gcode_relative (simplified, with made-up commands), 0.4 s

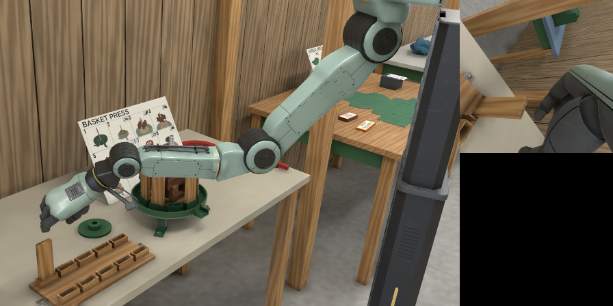R 730 433 179, 54 -27 -80, 44 90 -1, 26, tips 19 25 148, 20 88 150, 8 52 89, -13 49 80. Base. Camera -31 1373 930, 29 -86 -41, -93 -35 8

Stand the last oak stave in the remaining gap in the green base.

G91 G1 X13.0 Y37.0 Z-9.9 A-1.1 B-2.5 C7.7 S26.5
